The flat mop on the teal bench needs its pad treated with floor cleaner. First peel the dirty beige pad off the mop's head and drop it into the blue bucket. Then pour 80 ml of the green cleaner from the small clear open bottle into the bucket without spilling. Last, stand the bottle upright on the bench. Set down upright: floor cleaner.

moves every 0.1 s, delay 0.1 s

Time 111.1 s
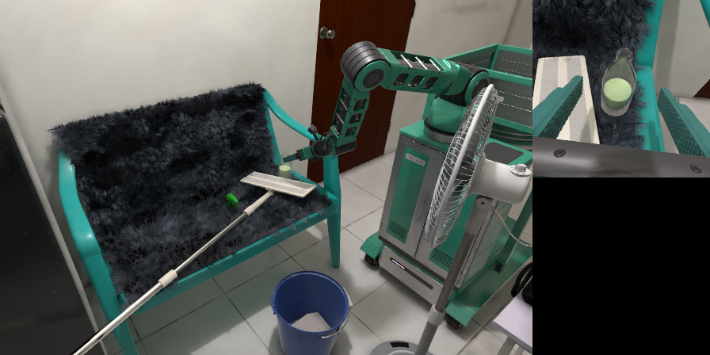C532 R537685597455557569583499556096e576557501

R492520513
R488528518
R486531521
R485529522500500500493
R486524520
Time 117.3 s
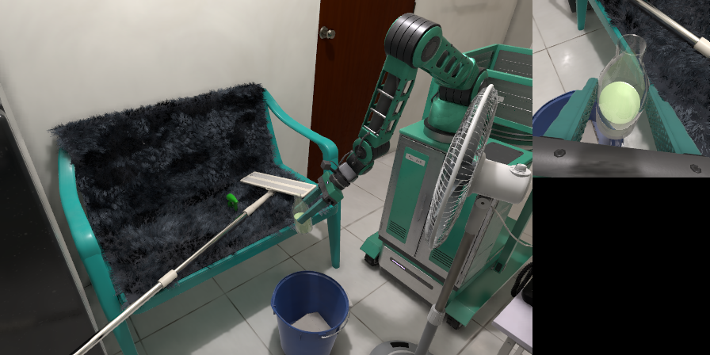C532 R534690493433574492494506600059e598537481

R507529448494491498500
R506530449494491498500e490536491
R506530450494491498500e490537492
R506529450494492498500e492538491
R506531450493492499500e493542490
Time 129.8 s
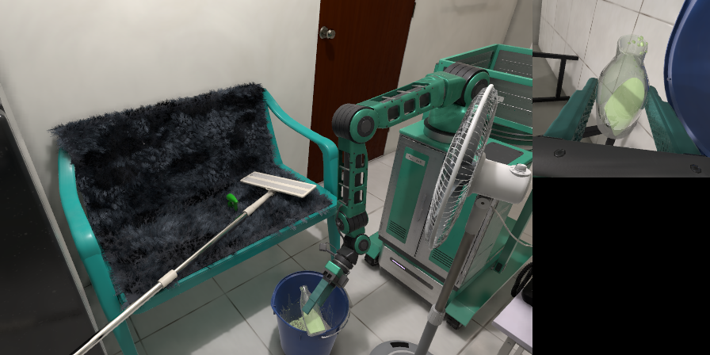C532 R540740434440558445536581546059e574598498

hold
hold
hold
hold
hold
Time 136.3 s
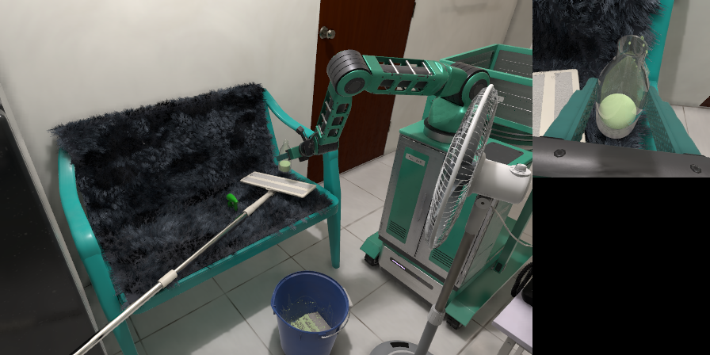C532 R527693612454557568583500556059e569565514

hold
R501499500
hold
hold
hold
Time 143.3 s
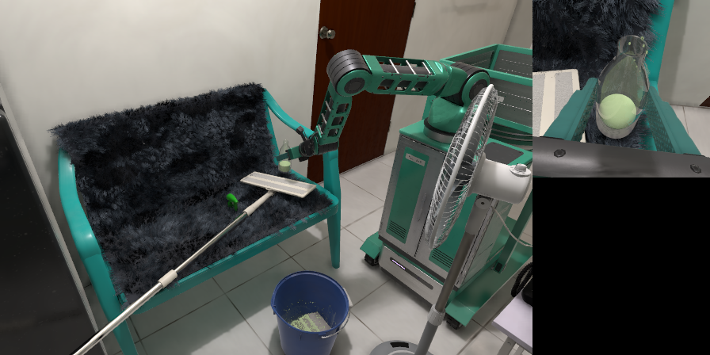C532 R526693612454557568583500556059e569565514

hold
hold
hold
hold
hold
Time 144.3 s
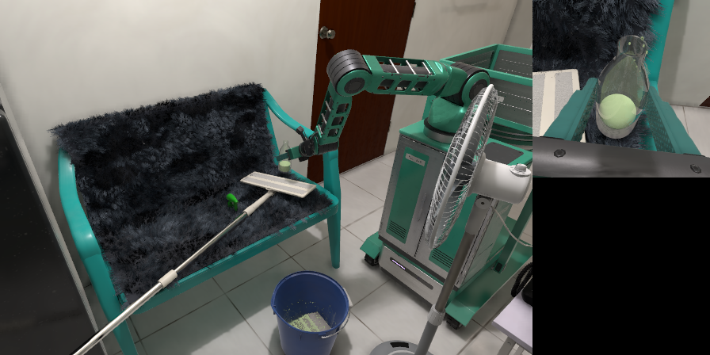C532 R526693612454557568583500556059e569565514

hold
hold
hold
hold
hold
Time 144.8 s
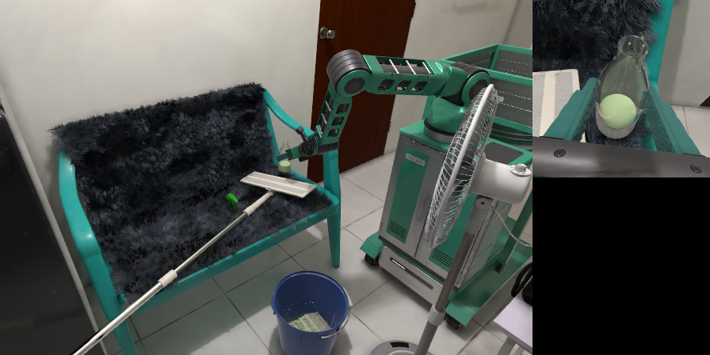C532 R526693612454557568583500556059e569565514

hold
hold
hold
hold
hold
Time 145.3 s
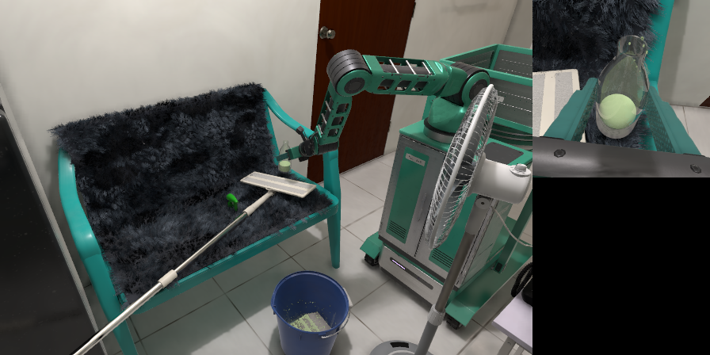C532 R526693612454557568583500556059e569565514

hold
hold
hold
hold
hold
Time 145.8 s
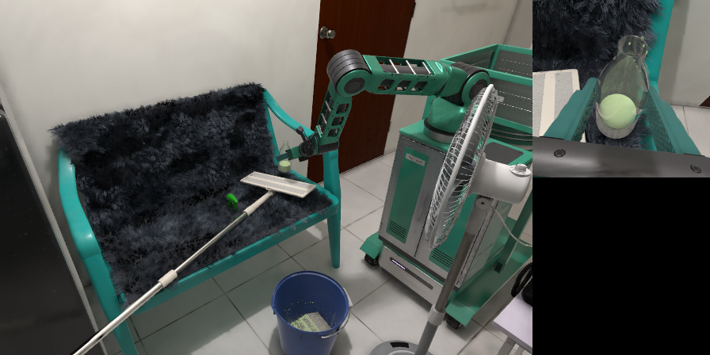C532 R526693612454557568583500556059e569565514

hold
hold
hold
hold
hold
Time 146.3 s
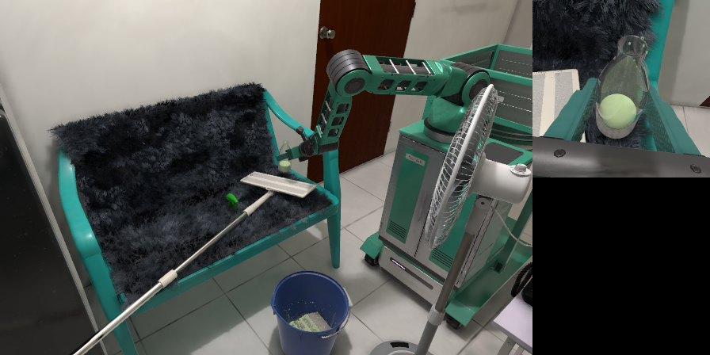C532 R526693612454557568583500556059e569565514

hold
hold
hold
hold
hold
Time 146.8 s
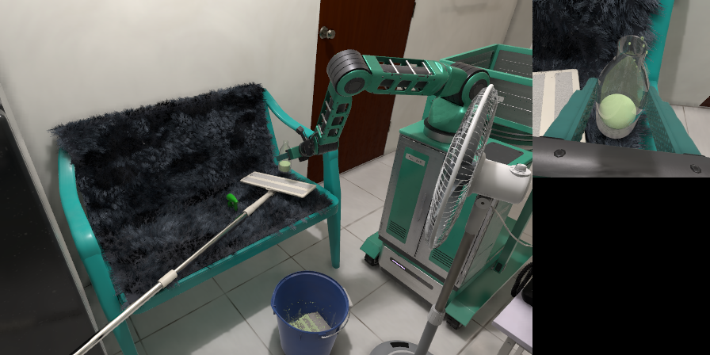C532 R526693612454557568583500556059e569565514

hold
hold
hold
hold
hold
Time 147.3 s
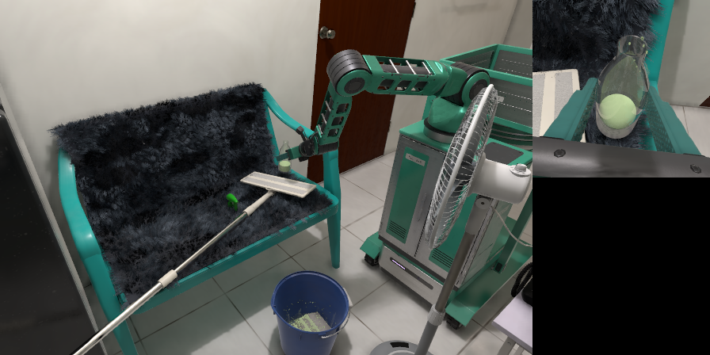C532 R526693612454557568583500556059e569565514

hold
hold
hold
hold
hold
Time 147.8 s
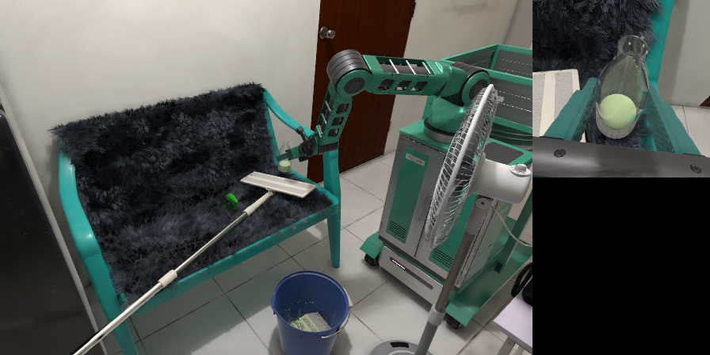C532 R526693612454557568583500556059e569565514

hold
hold
hold
hold
hold
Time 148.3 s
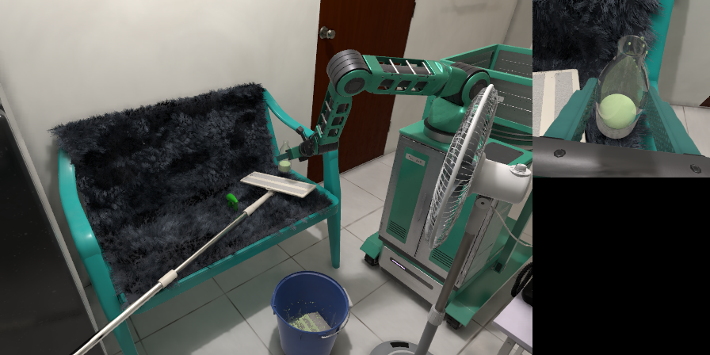C532 R526693612454557568583500556059e569565514

hold
hold
hold
hold
hold
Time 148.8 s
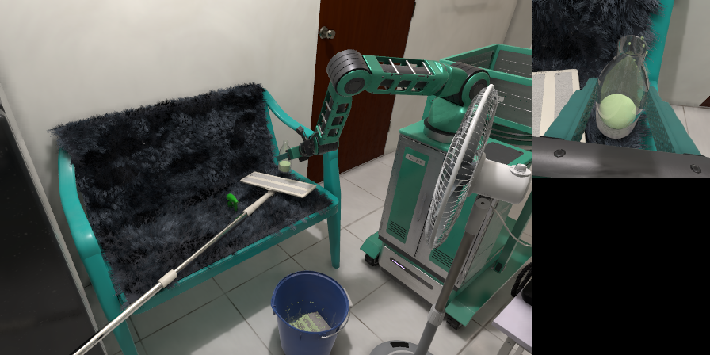C532 R526693612454557568583500556059e569565514

hold
hold
hold
hold
hold
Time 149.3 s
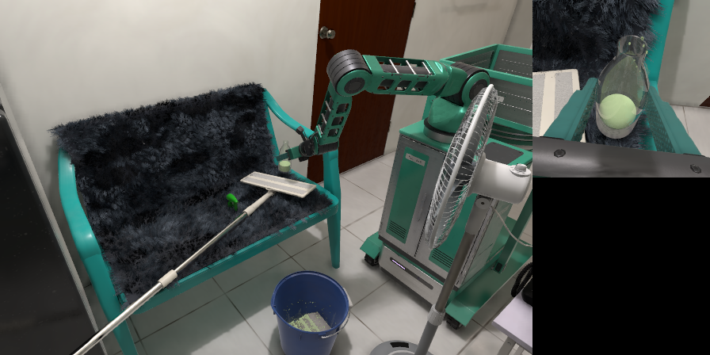C532 R526693612454557568583500556059e569565514

hold
hold
hold
hold
hold
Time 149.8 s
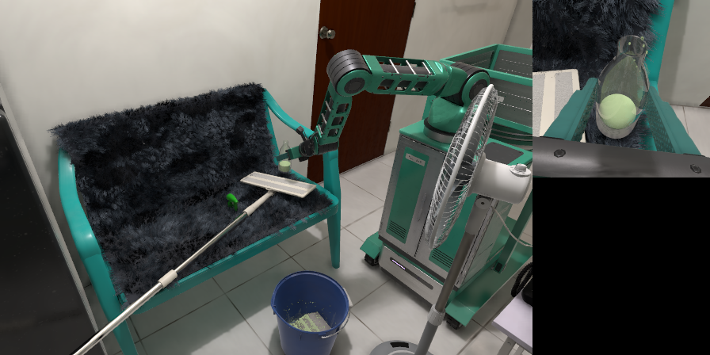C532 R526693612454557568583500556059e569565514

hold
hold
hold
hold
hold
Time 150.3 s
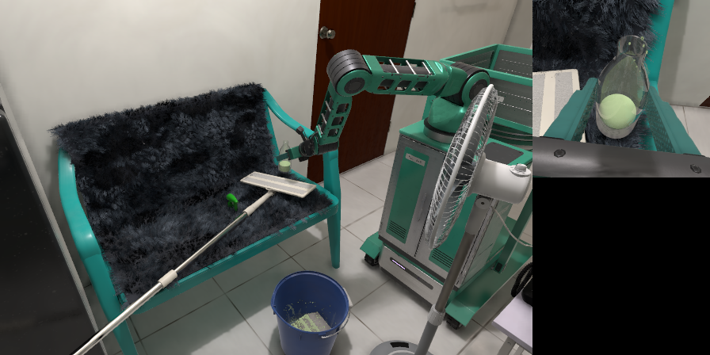C532 R526693612454557568583500556059e569565514

hold
hold
hold
hold
R501491501
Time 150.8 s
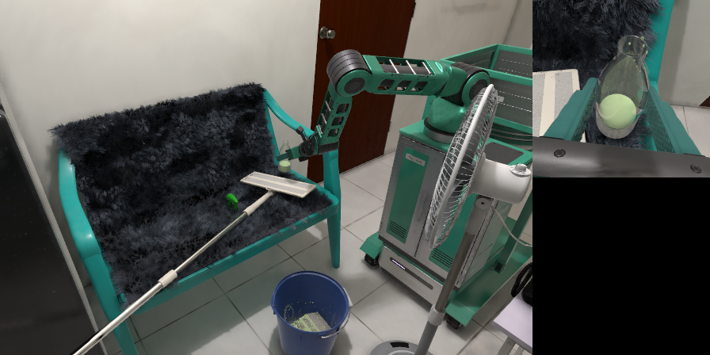C532 R526693612454557568583500556059e569565514

R501480500
R500465499
R500457495500499500500
R501460484500496499500
R501472471499492498500
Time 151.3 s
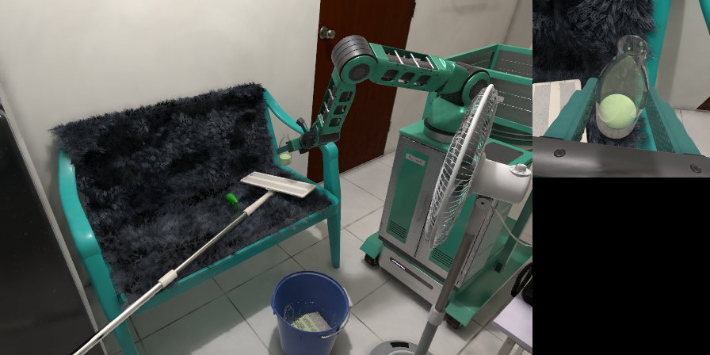C532 R526681611454557568583500556059e572553513

R501486455498489497500
R501496445498486497500
R502501441498485497500
R502502441498484497500
R503503439498484497500
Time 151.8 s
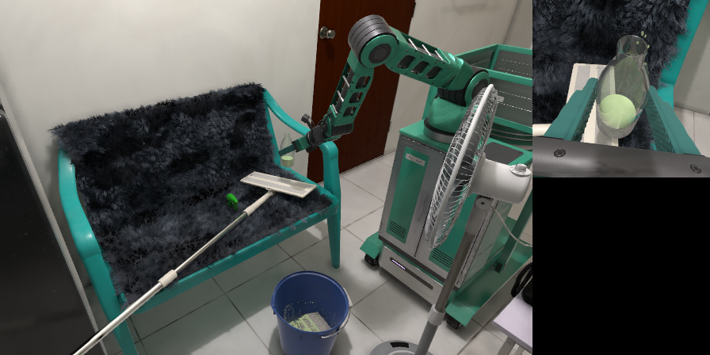C532 R527674585443562554568498574059e583539501

R503503439498484497500e514496480
R503502438498484497500
R502502439497484497500
R503504438497484497500
R503504440497485497500
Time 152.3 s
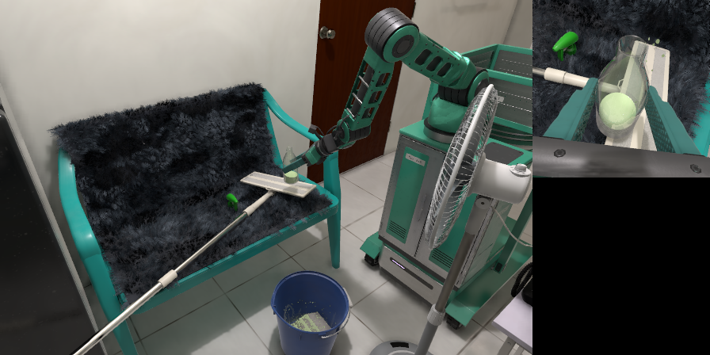C532 R528676556435566537547497588059e590535493

R503507439497486497500
R503508441497486497500
R504511440497487497500
R504513444496488498500
R504516442496488498500
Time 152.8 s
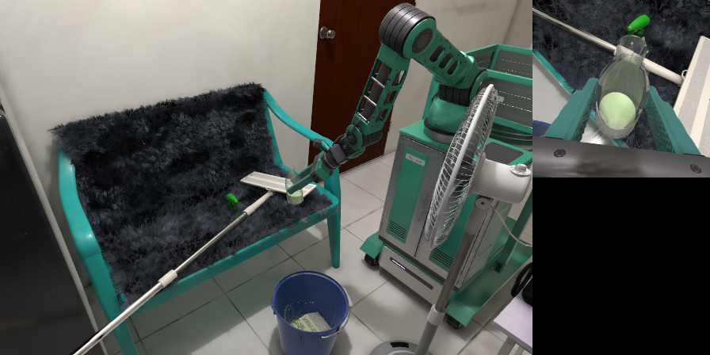C532 R529680525432571517523499597059e596532487

R504518444496489498500
R504520444495490499500
R504522447495491499500
R505525447495491499500
R504527448495492499500
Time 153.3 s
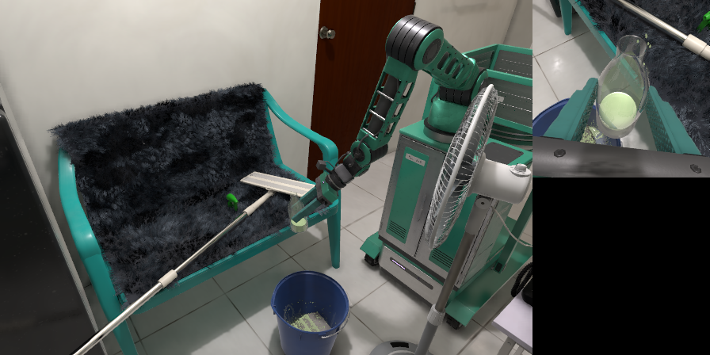C532 R531690496432574498505507600059e599538479

R504528449494493499500
R505529447494493499500e494536489
R505529448494493499500e494537489
R504529450494493499500e495539489
R504530450493493500500e496542489
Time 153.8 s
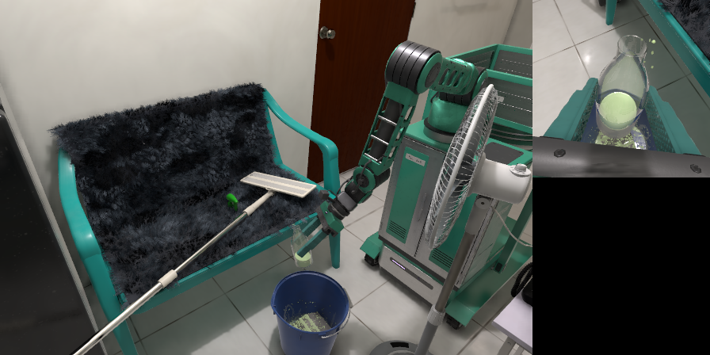C532 R533706469435574483492516598059e599552472

R504532452492494500500e495546490
R503535457490496502500e494553492
R503539462488498503500
R502544468485500504500
R502542474484501505500
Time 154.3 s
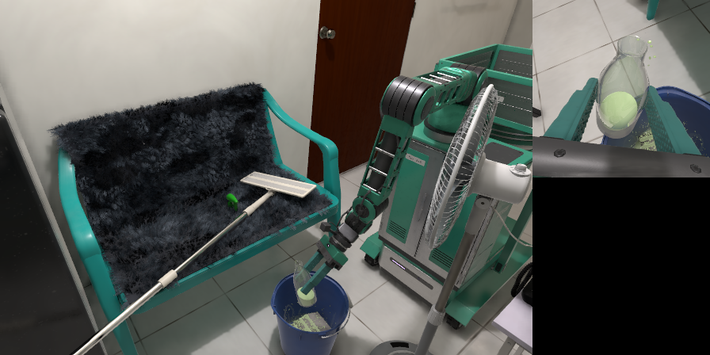C532 R534726443435568465483532593059e597579467

R501533483487502505500e494564507
R501522489489503502500e494548510
R500509496484510495500e485527519
R501502500477518487500e476514528
R500499502473523482500e471510536
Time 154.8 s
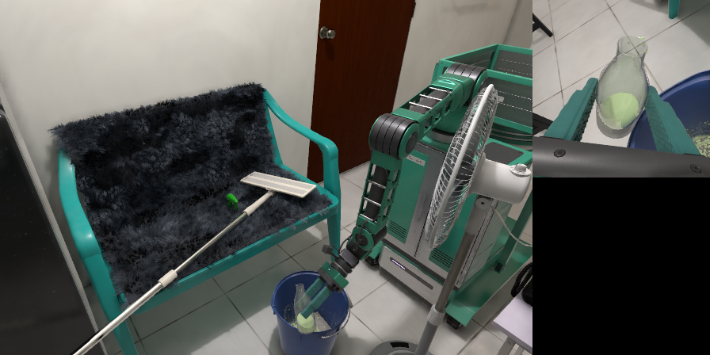C532 R534740436431557456489552585059e593596471

R500498501472523482500e473510536
R500498500474521483500e477513534
R501498500475520484500e480515534
R501499501477518485500e483516531
R501499501478518486500e486518530
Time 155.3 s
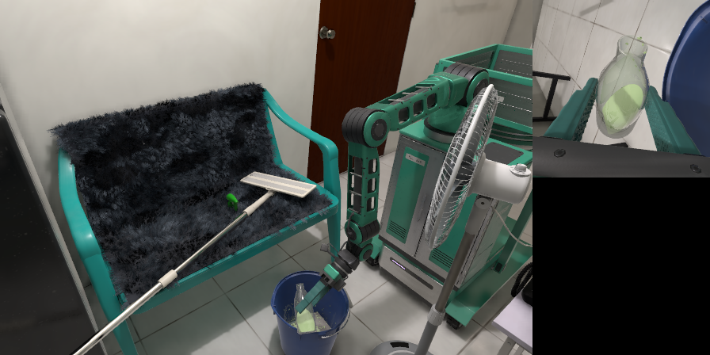C532 R534739436431558456537580547059e579597490

R501499501479517487500e488518528
R501498500481515488500e490518526
R501498501488509493500
R501498500
hold
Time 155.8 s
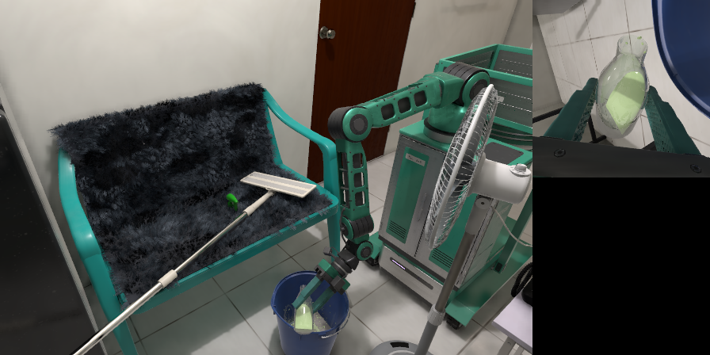C532 R534739436431558456562578506059e572602504

hold
hold
hold
hold
hold
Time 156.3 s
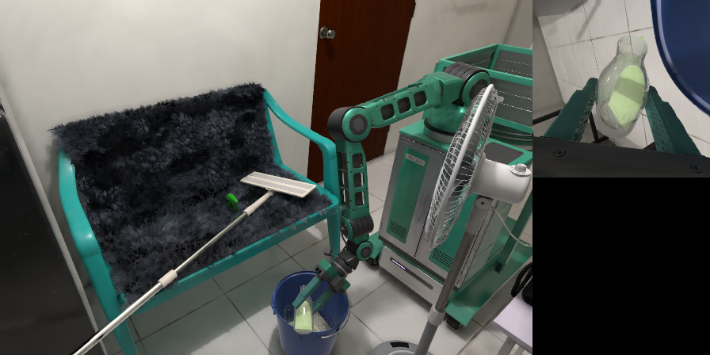C532 R534739436431557456562578506059e572602504

hold
hold
R501499501488510492500
R501499500477518485500
R500499501480516487500
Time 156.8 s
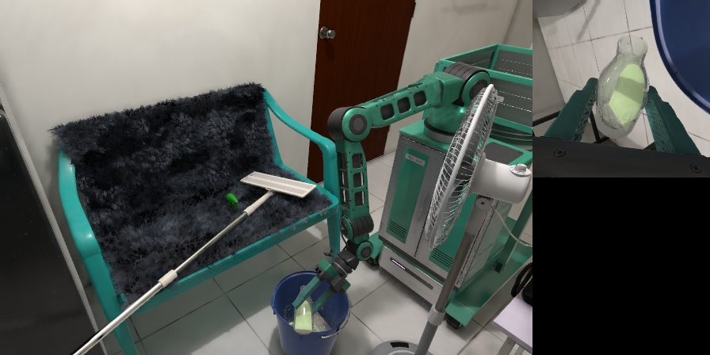C532 R534739436431558456565576499059e571603506

R501498500490508494500
hold
hold
hold
hold
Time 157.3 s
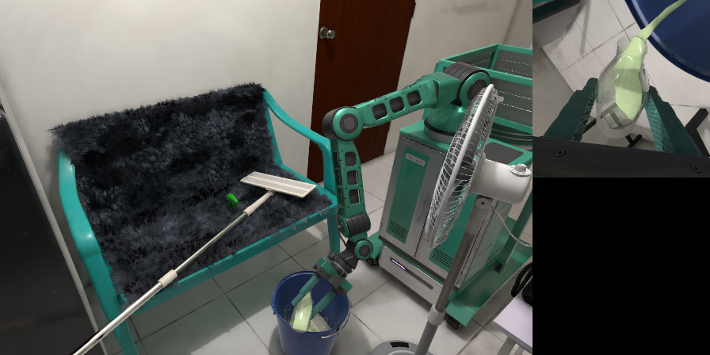C532 R534739436431558456571565474059e569606514

hold
hold
hold
hold
hold
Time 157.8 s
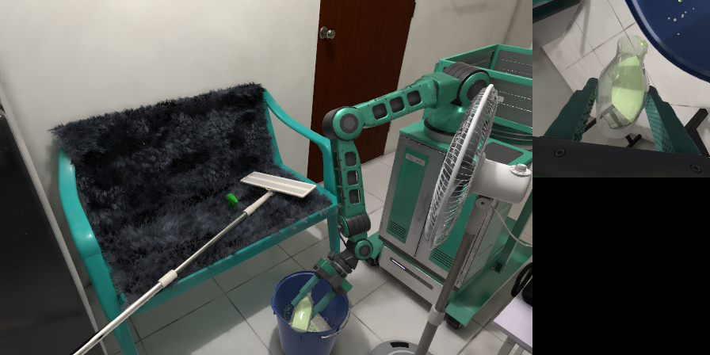C532 R534739436431558456571565475059e569606514

hold
hold
hold
hold
hold
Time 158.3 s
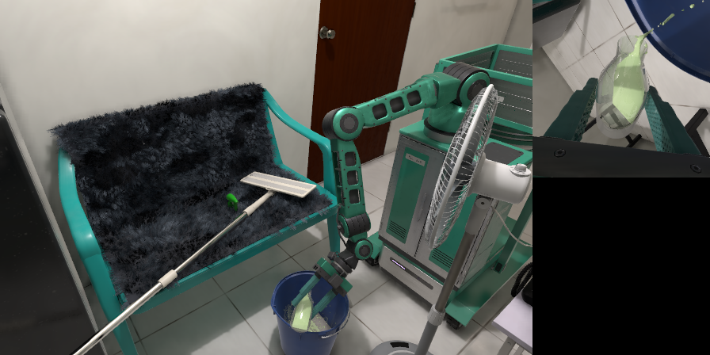C532 R534739436431558456571565475059e569606514

hold
hold
hold
hold
hold
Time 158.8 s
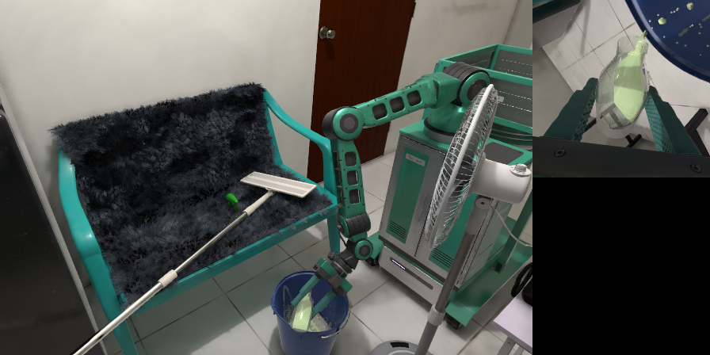C532 R534739436431558456571565475059e569606514

R500499501501498501500
R500499501511490507500e506501484
R501498500523481515500e512494466
R501498499532474521500e519490452
R500498500533473522500e522492450
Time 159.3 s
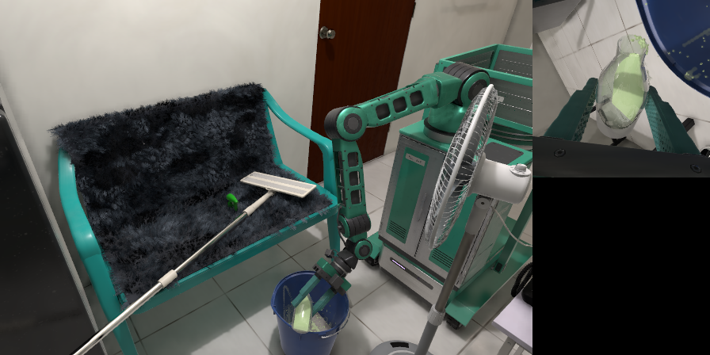C532 R534740436432558455563577503059e573601502

R499498501522482515500
R500498501
hold
R501498500
hold
